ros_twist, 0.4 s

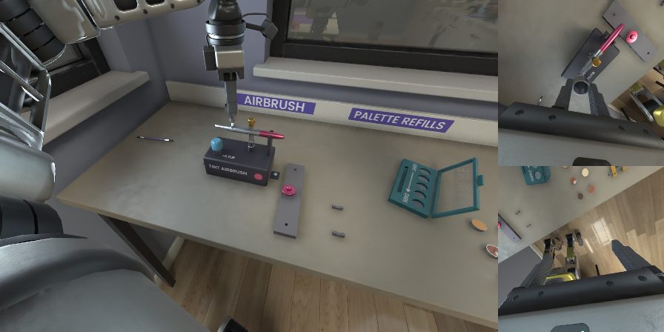R 334 -281 315, 0 0 -100, 0 -100 0, 110. L 449 294 192, 1 0 -100, -76 -65 -1, 30. Base. Head 31 45. Camera 110 42 407, 61 37 -70, 52 -86 0

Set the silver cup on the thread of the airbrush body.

right_twist: {linear: {x: 0.000, y: 0.000, z: 0.000}, angular: {x: 0.00, y: 0.00, z: 0.00}}
right_gripper: {position: 0.110}
left_twist: {linear: {x: 0.000, y: 0.001, z: -0.025}, angular: {x: 0.00, y: 0.00, z: 0.00}}
left_gripper: {position: 0.024}
cmd_vel: {linear: {x: 0.000, y: 0.000}, angular: {z: 0.000}}
head: {pan: 0.00, tilt: 0.00}
